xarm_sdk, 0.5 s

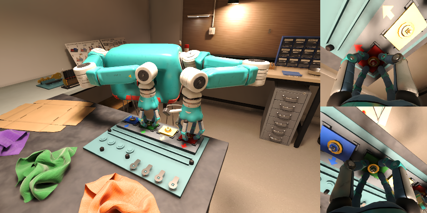R 394 127 846, 0 -1 -100, 47 88 -1, 33, tips 0 -23 123, 23 0 123, 0 23 123, -23 0 123. L 447 299 845, 1 -1 -100, -36 -93 0, 34, tips 0 23 123, 23 0 123, 0 -24 124, -24 0 123. Base. Camera 954 319 1221, -86 -22 -46, -23 97 -3
right.set_servo_cartesian([393.8, 127.3, 845.8, -179.4, 0.1, 152.1])
right.set_gripper_position(222)
right.move_thumb(0.0, -23.0, 123.2)
right.move_index(22.9, 0.0, 123.3)
right.move_middle(0.0, 23.4, 123.3)
right.move_ring(-23.1, 0.0, 123.5)
left.set_servo_cartesian([446.6, 299.1, 845.3, 179.8, -0.8, -21.0])
left.set_gripper_position(228)
left.move_thumb(0.0, 23.3, 123.0)
left.move_index(23.4, 0.0, 123.4)
left.move_middle(0.0, -23.9, 123.7)
left.move_ring(-23.6, 0.0, 123.3)
base.move(0.0, 0.0, 0.0)

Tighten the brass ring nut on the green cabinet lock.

right.set_servo_cartesian([394.4, 126.8, 845.9, -179.6, -0.3, 213.8])
right.move_index(23.1, 0.0, 123.4)
right.move_middle(0.0, 24.0, 123.4)
right.move_ring(-22.8, 0.0, 123.4)
left.set_servo_cartesian([446.6, 299.1, 845.6, 179.3, -0.4, 37.1])
left.set_gripper_position(227)
left.move_thumb(0.0, 23.1, 123.0)
left.move_index(24.0, 0.0, 122.8)
left.move_middle(0.0, -23.9, 122.8)
left.move_ring(-24.1, 0.0, 123.5)
base.move(-0.1, 0.0, 0.0)
